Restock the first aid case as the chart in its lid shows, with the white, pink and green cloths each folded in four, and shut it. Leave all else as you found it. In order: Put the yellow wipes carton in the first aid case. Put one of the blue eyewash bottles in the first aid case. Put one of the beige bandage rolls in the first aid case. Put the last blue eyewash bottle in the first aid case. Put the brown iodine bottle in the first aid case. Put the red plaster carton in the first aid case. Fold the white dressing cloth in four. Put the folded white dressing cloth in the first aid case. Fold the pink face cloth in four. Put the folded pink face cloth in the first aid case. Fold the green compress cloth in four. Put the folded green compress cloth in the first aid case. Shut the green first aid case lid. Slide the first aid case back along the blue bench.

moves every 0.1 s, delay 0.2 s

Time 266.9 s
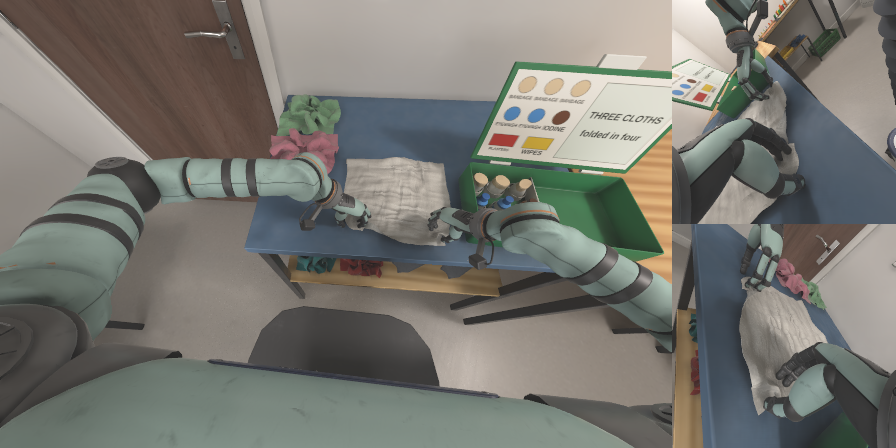C562 R566626311500600500449500586026t513520604i518559605m503559605e630579239 L511626319500600500400500495031t513481605i518438605m504437605e417571307 E506554

R500499498i500505500m500505500 Lt500504500m500495500
L499499499m500499500
L499499499i499501501m500501501
Li499502501m500503501
Li500504501m500504501
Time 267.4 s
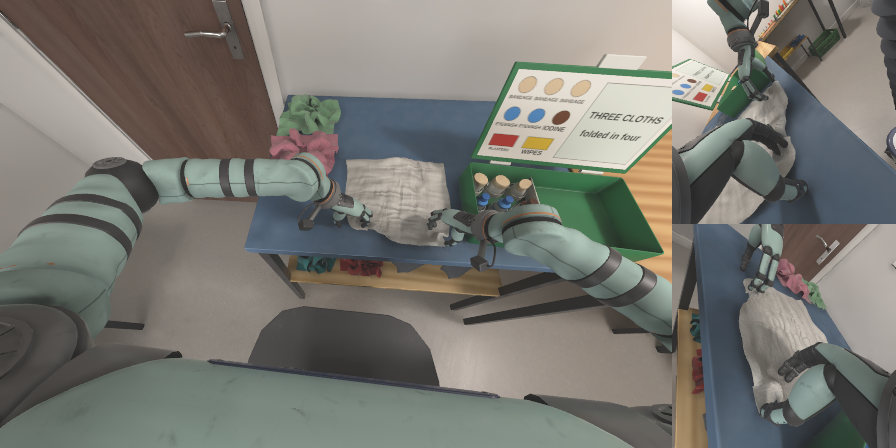C562 R566626310500600500449500586041t513513604i518566605m503567605e630579238 L511626319500600499400500495048t513488604i518427604m504427604e416571307 E506554

Li500504500m500504500
Li500504500m500504500
Li500503500m500503500
Li500503500m500503500
hold
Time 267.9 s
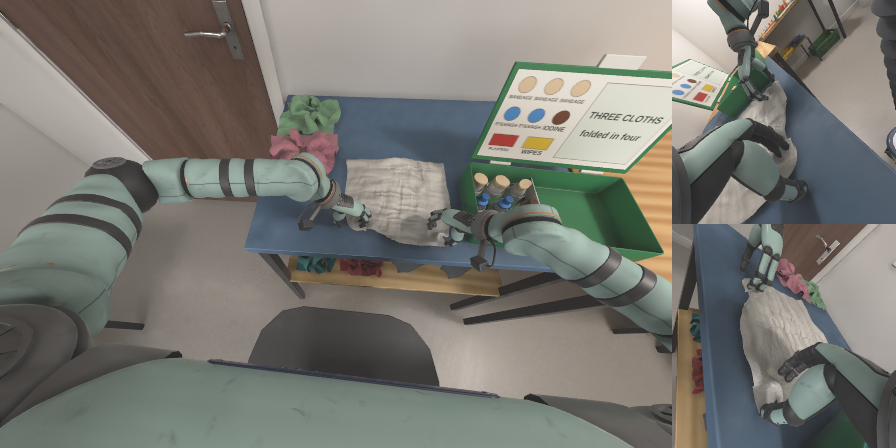C562 R566626310500600500449500586042t513512604i518566605m503567605e630579238 L510626319500600499400500495043t513488604i518432605m503432605e416571307 E506554

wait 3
R499489499 L499490499
R499481499 L499481499
R499478499 L499478499500499500500i500500501m500499500
R500478499500502500500 L500478499500496500500i500501501m500500501
R500481500500505500500 L500482500500490500500
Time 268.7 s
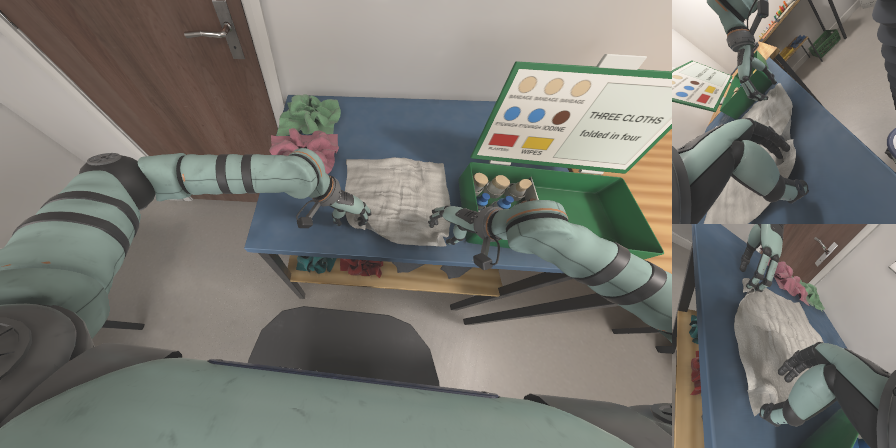C562 R566622310500600501449500586042t513512604i518566605m503567605e631576239 L510622319500600500400500495041t513488604i518434605m503434605e416568308 E506554

R500487501500506500500t500501500i500499500m500499500 L499487501500485500500t500499500i500502500m500501500
R500490502500507500500 L499489501500483500500i500500499m500500499
R501490503500507500500i500499500 L499490502500483500500m500501499
R501490504500507500500 L499491503500483500500t500499500
R501491505500508500500t500501500 L499492504501483500500i500501500m500500501
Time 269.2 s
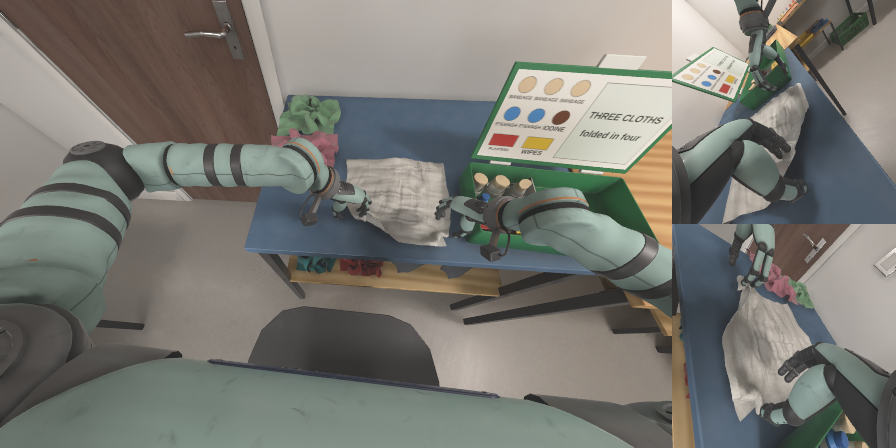C562 R567614311500600500457500590041t513513604i518566605m503566605e632572241 L510614319500600499403500474040t513488604i518436606m503435605e415564309 E506554

R501492506500508500500i500499500m500499500 L499493505501483500500t500499500i500501500m500501500
R502493507500507500500i500499500 L499493506500483500500i500499500m500501500
R502494508500507500500t500505500i500497500m500498500 L499493507500483500500t500499500i500500501
R502494509500507500500t500501500i500499500m500499500 L499494507500482500500i500500501
R503494510500507499500t500504500i500497500m500498500 L499495508500482500500t500495500i500503500m500502500
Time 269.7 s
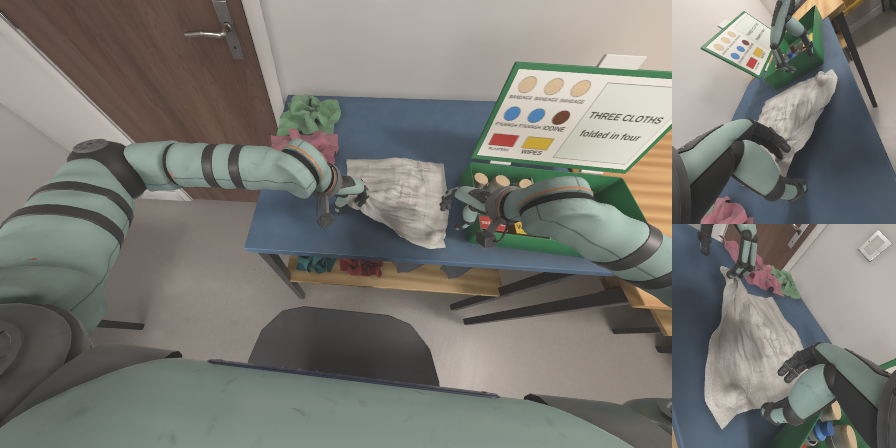C562 R568610315500600500470500595039t513514604i518565605m503565605e632571244 L510610322500600500417500445039t513487604i518436605m503435605e416564310 E506554

R504495511500507499500t500499500i501500500m500499500e495506509 L499496509500483500500t500499500i500501499m500501500
R504496512500507500500i501500500e495506509 L499496510501483500500
R504497512500508500500t500499500i500501500 L499496511501483500500t500501500i500499500m500501500
R504497513501508500500 L498497512500483500500i500500501
R504497514501507500500t500501500i499499500 L498497512500483500500i500499500
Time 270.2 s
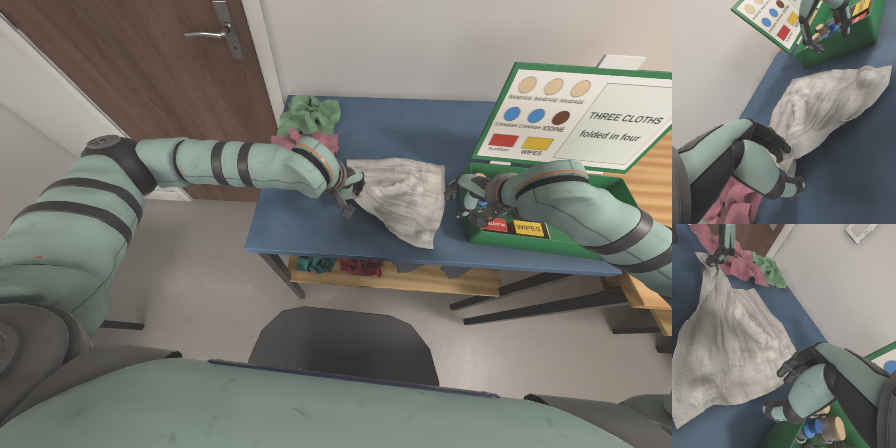C562 R570608321500600499483501599035t513516604i518563605m503563605e630573249 L510608328500600500440500420035t513484604i518437605m503436605e421564311 E506554

R503497513500506500500i500499500 L499497510500486500500t500499500i500501500
R503497511500505500500 L499498509500488500500
R502498508500503500500 L499499506500491500500
R502498505500502499500 L499499504501494501500
hold
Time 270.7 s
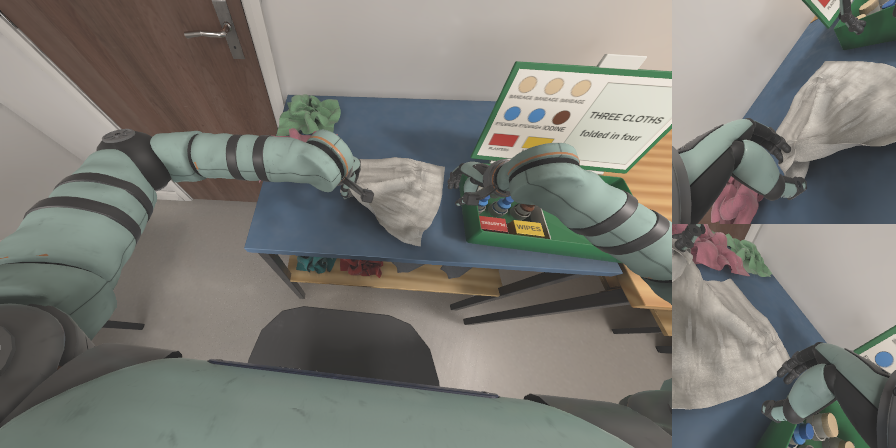C562 R572607328500600499496500600034t513516604i518563605m503563605e627574254 L510607334500600500465500406035t513484604i518437605m503437605e426563313 E506554

R499498500501501500500
L499498499
hold
L499499498
L497500494
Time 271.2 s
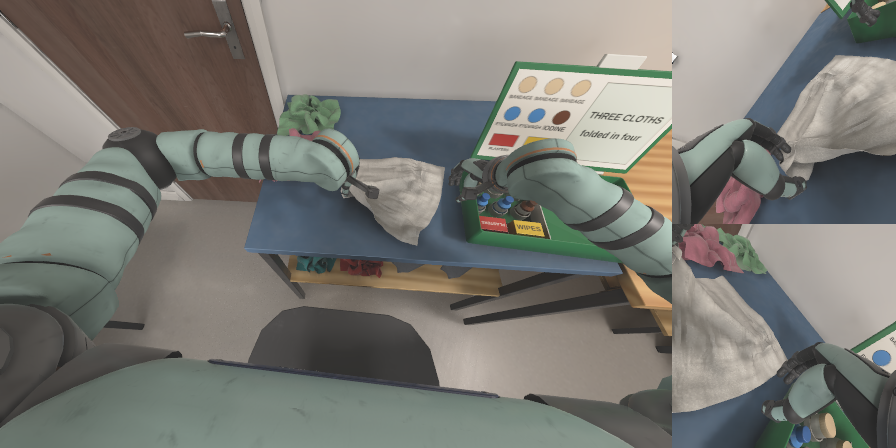C562 R573607330500600500499500600034t513516604i518563605m503563605e627574255 L510607335499600500470500405034t513484604i518437605m503437605e428563314 E506554

L495501488500501499500
L494503482500502499500
L492505477500503500500
L492507474500503500500
L493509473499503500500
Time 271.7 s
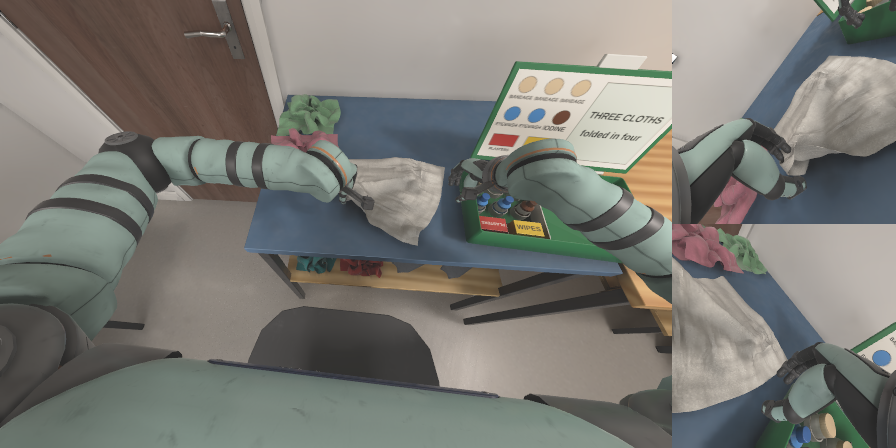C562 R573607330500600500499500600034t513516604i518563605m503563605e627574255 L508609330500600500468500405034t513484604i518437605m503437605e425564313 E506554

L493511473499503500500
L494511474500503500500
L495512474500503500500e497509496
L495513475500504500500
L496513478500504500500
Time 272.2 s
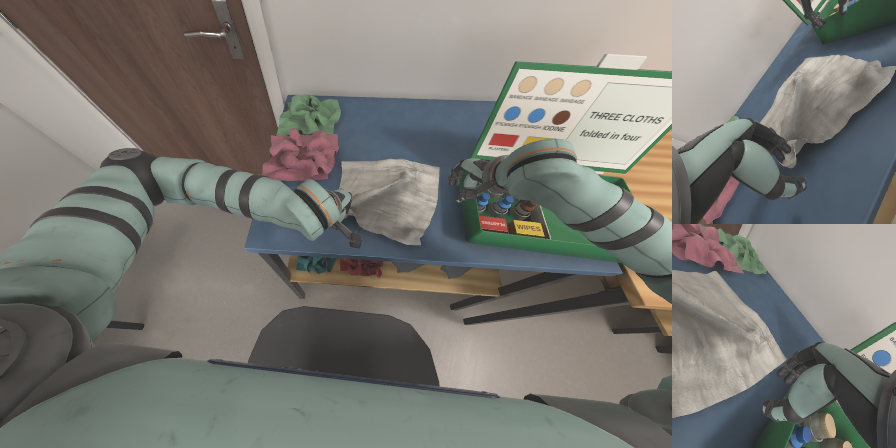C562 R573607330500600500499500600034t513516604i518563605m503563605e627574255 L504615316500600500463500407034t513484604i518437605m503437605e422569310 E506554

L497511482
L498508487499502500500
L498505491
hold
hold
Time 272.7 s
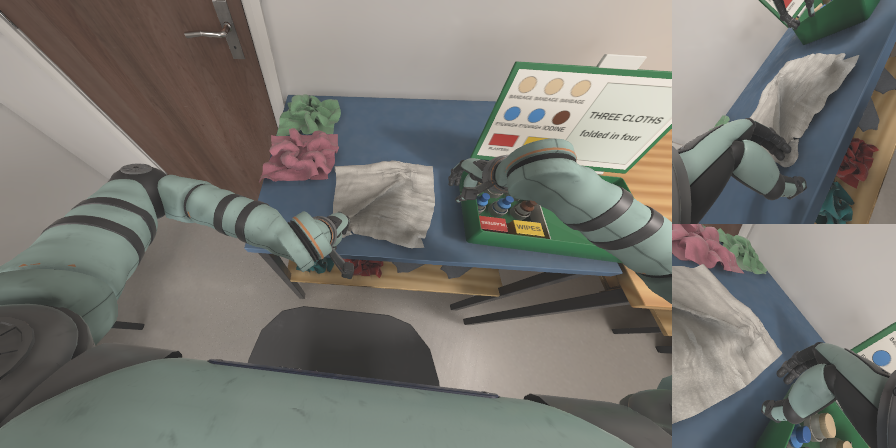C562 R573607330500600500499500600034t513516604i518563605m503563605e627574256 L503622306501600500458500409034t513484604i518437605m503437605e421575307 E506554

L500499499
hold
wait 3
Lt500503501i500496501m500504498
Lt500511501i498488501m500515489
Lt500520500i496479500m501525473
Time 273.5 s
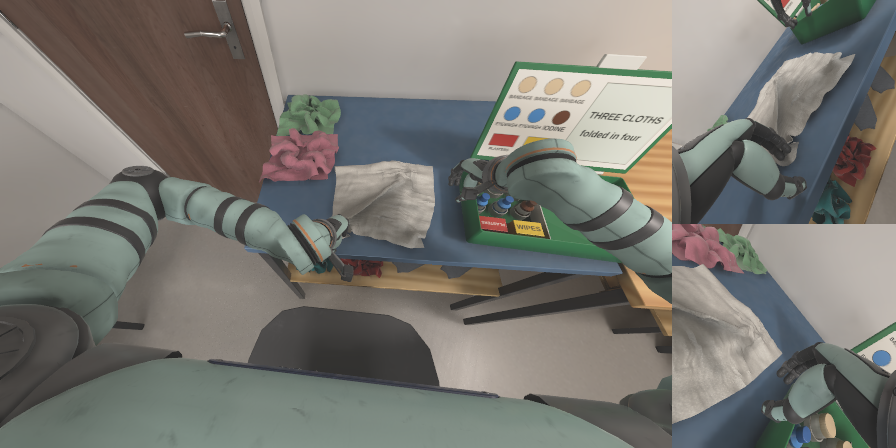C562 R573607330500600500499500600034t513516604i518563605m503563605e627574255 L503622305500600500457500409034t513484604i518437605m503437605e421576307 E506554

Lt500522498i495481498m502521465
Lt500517498i497485497m502511469
Lm501502486
Lt500504499m500501494
Lm500500497
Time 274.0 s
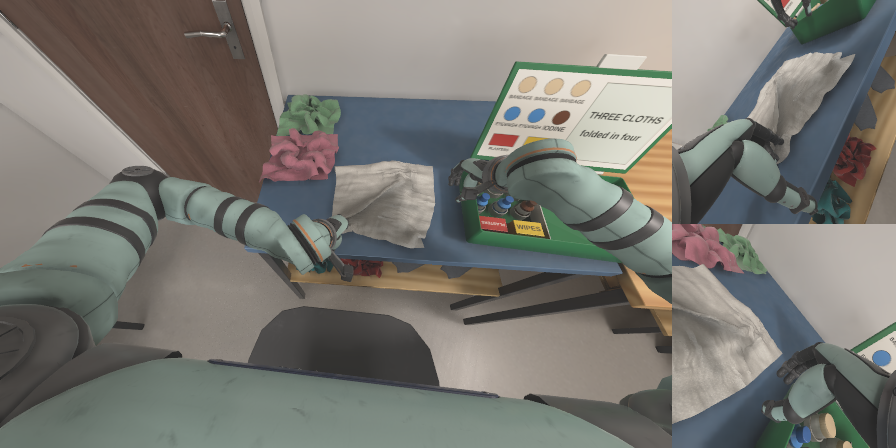C562 R573607330500600500499500600034t513516604i518563605m503563605e627574255 L503622305500600500457500409055t513506604i513415605m505463570e421576307 E506554

hold
hold
hold
L497492498
L495486497
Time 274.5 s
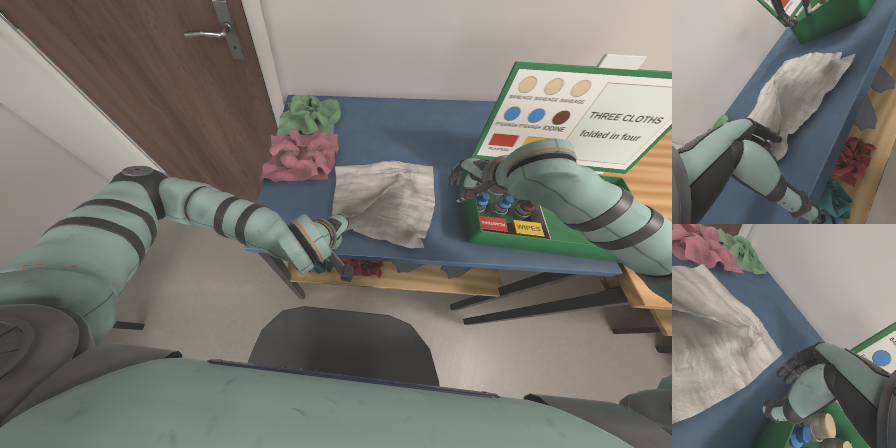C562 R573607330500600500499500600034t513516604i518563605m503563605e627574255 L503622305500600500457500409061t513510603i513411604m505463563e421576307 E506554

L494485496
L495486496
L497491497
hold
hold
